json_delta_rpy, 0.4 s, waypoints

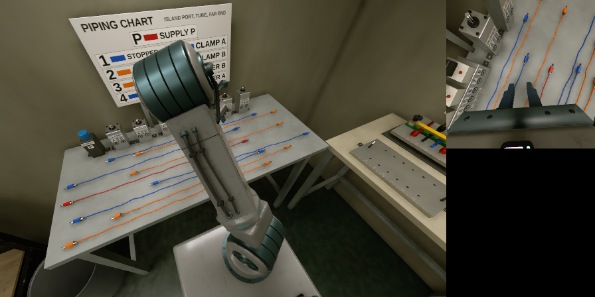R 567 -124 131, 19 -37 -91, -88 -47 0, 25. Base. Head -24 49. Camera -5 118 638, 60 -27 -76, -41 -91 0

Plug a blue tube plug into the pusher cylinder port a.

{"arm": {"position": {"x": 24.5, "y": -88.7, "z": -70.8}, "rotation": {"roll": -0.4, "pitch": -0.1, "yaw": -27.1}}}
